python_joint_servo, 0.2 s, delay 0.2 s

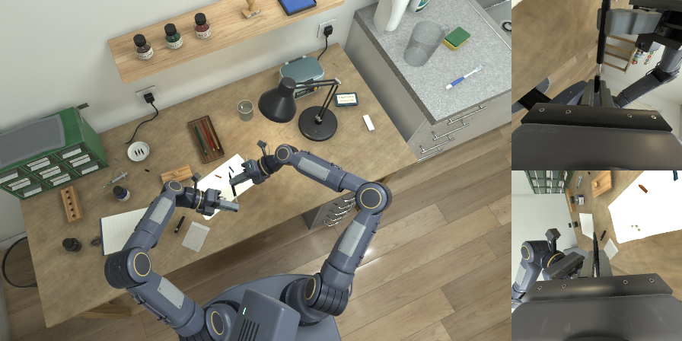R joints 30 48 54 90 3 50 8, 510 -8 167, -2 86 -50, 0 -50 -86, 9. L joints 4 33 12 98 36 70 162, 416 14 170, -29 -83 -48, 0 -50 87, 10. Torso joints 394. Base. Camera 27 13 1416, 37 -8 -92, -25 -97 -2
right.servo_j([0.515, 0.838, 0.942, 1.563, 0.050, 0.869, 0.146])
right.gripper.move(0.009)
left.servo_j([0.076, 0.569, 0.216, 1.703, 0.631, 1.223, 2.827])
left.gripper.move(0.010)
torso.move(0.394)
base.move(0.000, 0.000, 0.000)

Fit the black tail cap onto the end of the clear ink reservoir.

right.servo_j([0.515, 0.838, 0.942, 1.564, 0.051, 0.871, 0.147])
right.gripper.move(0.000)
left.servo_j([0.072, 0.575, 0.216, 1.699, 0.632, 1.217, 2.828])
left.gripper.move(0.000)
